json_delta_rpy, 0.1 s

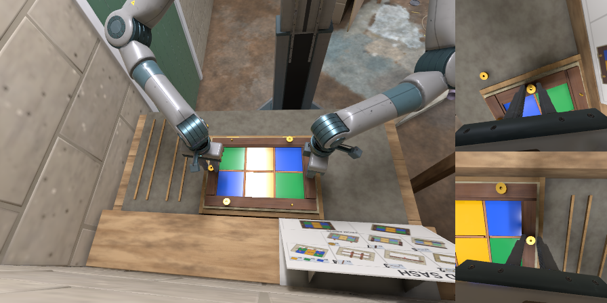R 548 -360 75, 0 0 -100, -14 -99 0, 30. L 549 -5 76, 0 0 -100, 98 -21 0, 30. Base. Camera 880 -162 881, -44 -15 -89, -8 99 -13

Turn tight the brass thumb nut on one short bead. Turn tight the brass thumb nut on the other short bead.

{"right": {"position": {"x": -0.3, "y": 0.1, "z": -0.7}, "rotation": {"roll": 0.0, "pitch": 0.1, "yaw": 5.3}}, "left": {"position": {"x": 0.2, "y": -0.8, "z": 0.0}, "rotation": {"roll": 0.0, "pitch": 0.0, "yaw": -12.1}, "grip": 0.00}}
